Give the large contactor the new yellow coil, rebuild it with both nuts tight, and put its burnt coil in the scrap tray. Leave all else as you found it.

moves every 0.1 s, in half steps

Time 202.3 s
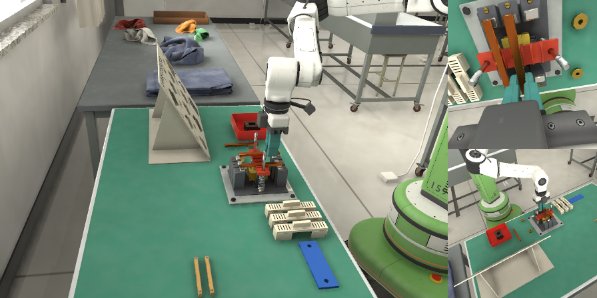C529 R540639488500600500485500599011e570549562

hold
hold
hold
R499500502
R498504500
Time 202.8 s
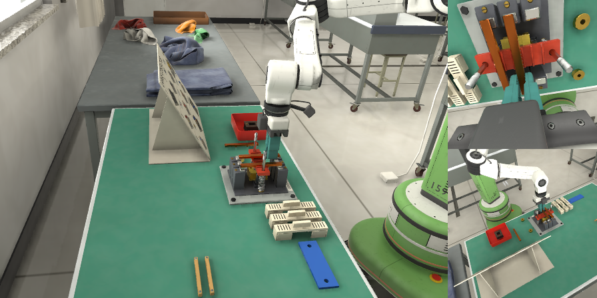C529 R540640488500600500485500599011e570549562

R500508500
R502510500
R500510500
R500510500
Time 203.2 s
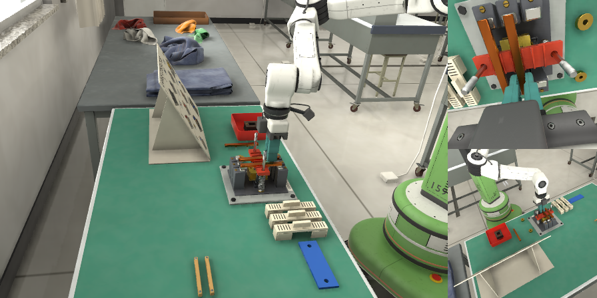C529 R540642488500600500485500599011e570551562

R500506500
R500498500
R500498500
hold
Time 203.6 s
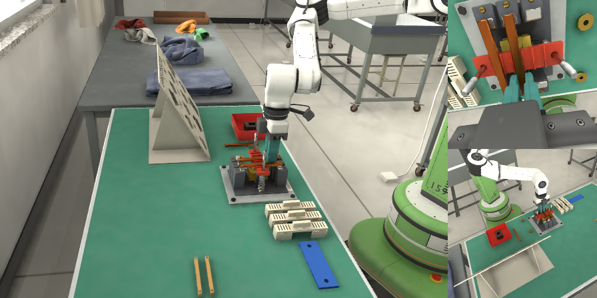C529 R540643488500600500485500599011e570551562

hold
hold
hold
R500500502500500500514
R500500502500500500508
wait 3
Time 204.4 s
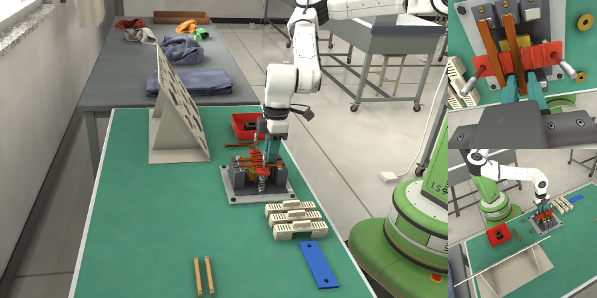C529 R540643488500600500485500599019e570551562

hold
R500494500
R500474502
R500452508
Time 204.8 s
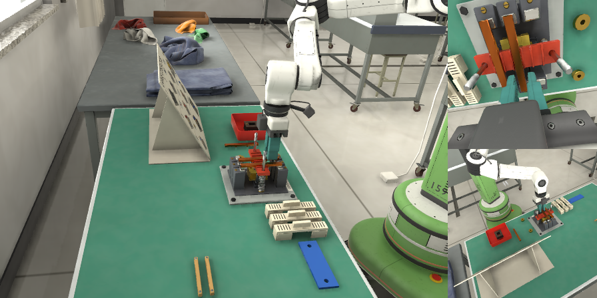C529 R540639489500600500485500599019e570550563

R497452530
R492468551
R488498579e526482556
R484522596e533494560
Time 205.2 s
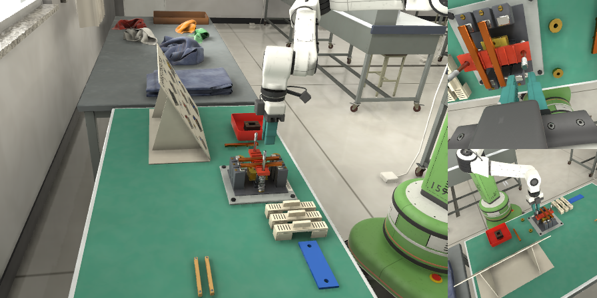C529 R538635501500600500485500599019e573545571

R482534605e537504559
R484536605e538508555
R482534605e539506552
R483534607e538508546
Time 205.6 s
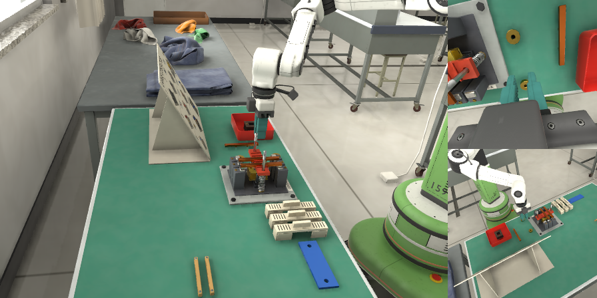C529 R534643524500600500485500599019e581546583

R485534600e534506539
R487530590
R488522569
R493516547
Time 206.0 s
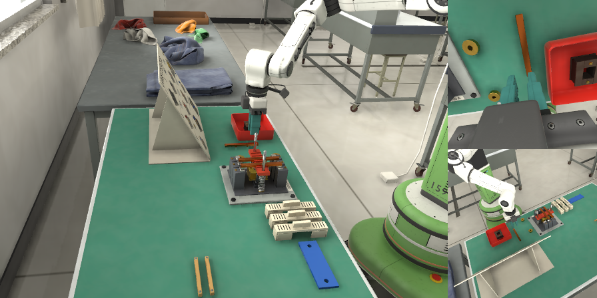C529 R531648541500600500485500599019e588548590

R497508523
hold
hold
hold
R500516500
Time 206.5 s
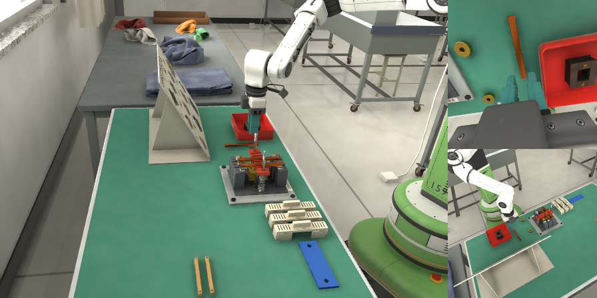C529 R531649543500600500485500599019e589548591

R500534500
R500544498
R500544498
R500540500e497522488
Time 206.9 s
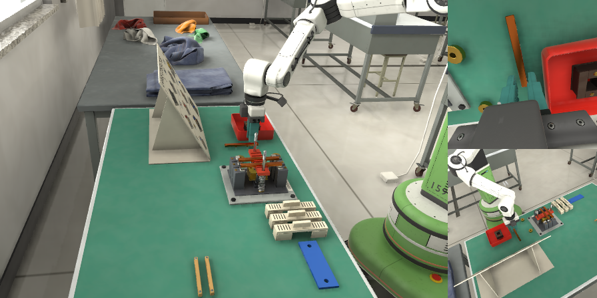C529 R531658543500600500485500599019e588554589

R500530500e496512491
R500514502e499506496
hold
hold
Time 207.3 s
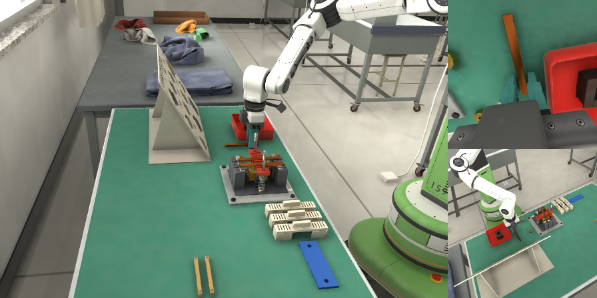C529 R531662543500600500485500599019e588556588

R500500498500500500481
hold
hold
hold
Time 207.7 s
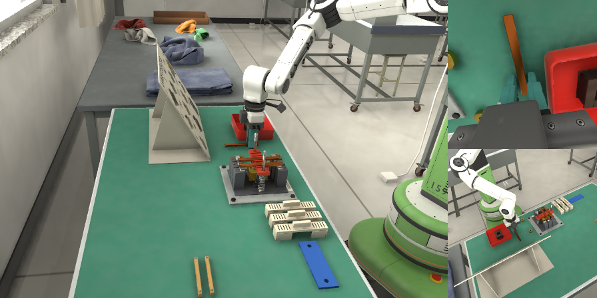C529 R531662543500600500485500599019e588556587

hold
hold
hold
hold
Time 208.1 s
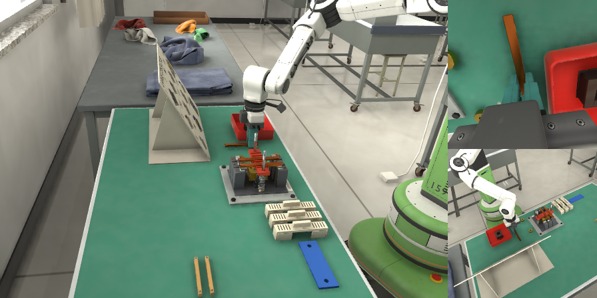C529 R531662543500600500485500599011e588556587

R500476500
R501452498
R501434494
R503428485e497452511
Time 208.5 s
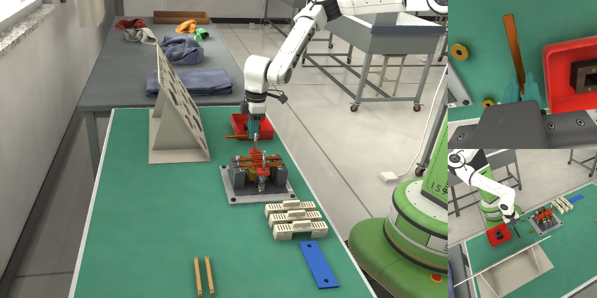C529 R531651542500600500485500599011e588551590

R506424472e491450504
R509424459e490454500
R511430444e483462490
R512434429e479468482
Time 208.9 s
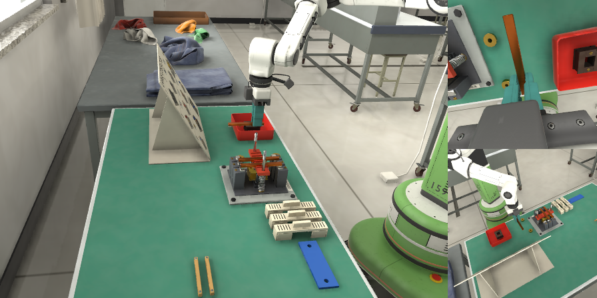C529 R533636532500600500485500599011e586541590

R513440417e473474472
R514444412e469474466
R515450408e465476459
R517456408e464480453
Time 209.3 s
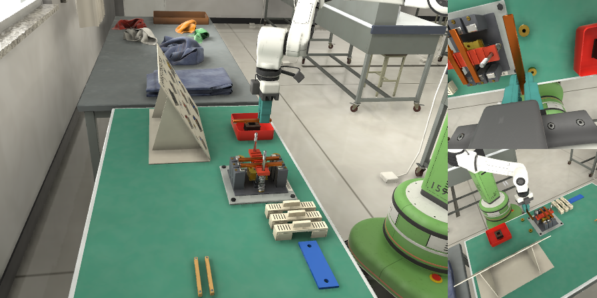C529 R536625513500600500485500599011e580536583

R516474412
R514498421
R510528440
R507548459
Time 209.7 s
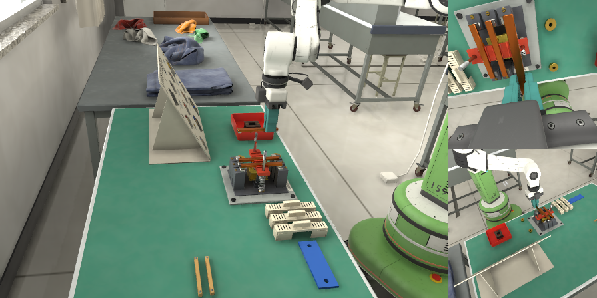C529 R538626498501600500485500599011e573538572

R505560476e490538474
R502560489499498502500
R499550496
R500536500
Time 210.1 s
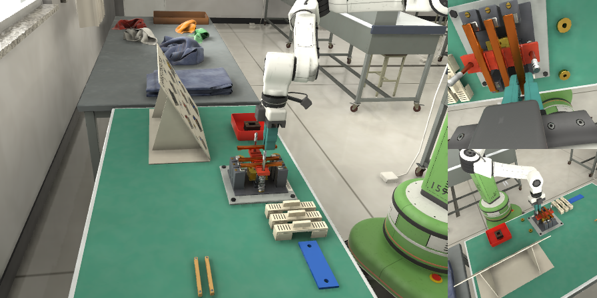C529 R539638495500600500484500599011e572546568

R502520500
hold
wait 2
R499500502
R498506500500502500500
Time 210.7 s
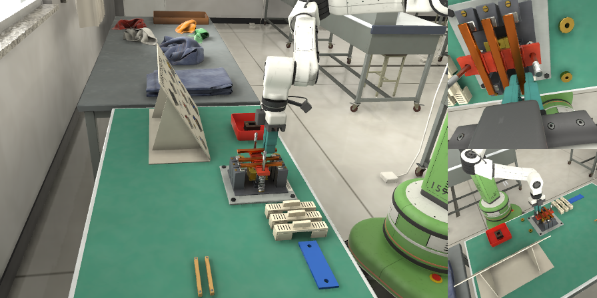C529 R539640495500600500484500599011e572548568

R500510500
R501510498
R500508500
R500508500
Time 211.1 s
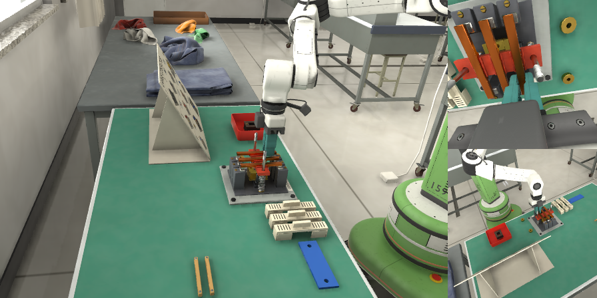C529 R539642495500600500485500599011e572550567

R500506500
R500498500
hold
hold
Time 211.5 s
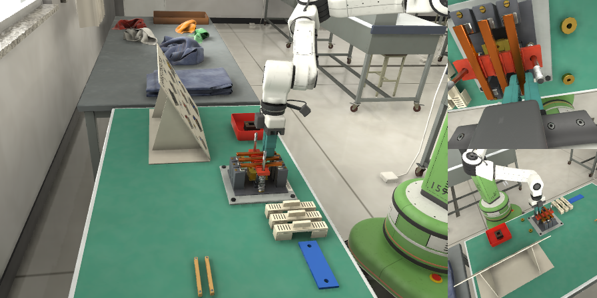C529 R539643495500600500485500599011e572550567

hold
hold
hold
R500500500500500500514
R500500500500500500508
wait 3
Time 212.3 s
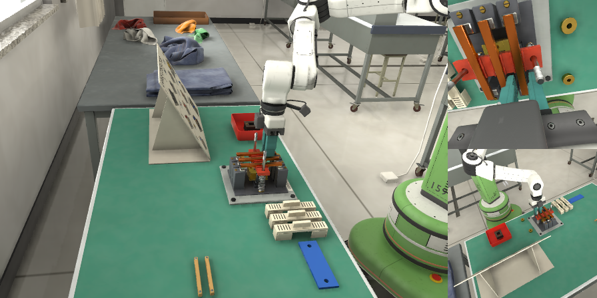C529 R539643495500600500485500599021e572550567

hold
hold
R502482500
R501456498502498500535
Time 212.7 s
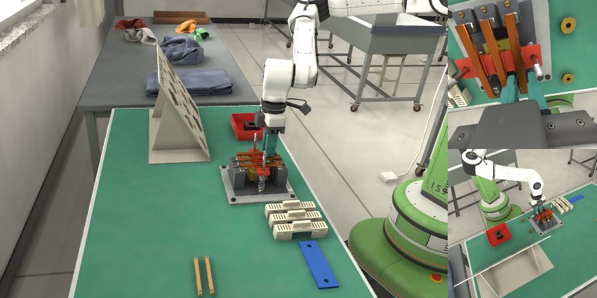C529 R539640495500600500485500599019e572549568

R503438487502490500500
R507434470500478500500
R516454445500460500500e479464466
R520480421500442500500e470480435
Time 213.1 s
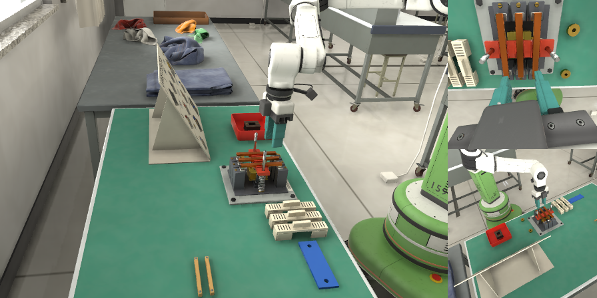C529 R541629487500600500464500593044e569542565

R524506404500430500500e471500421
R525524397500426500500e471512406
R526532395500424500500
R526534395500424500500
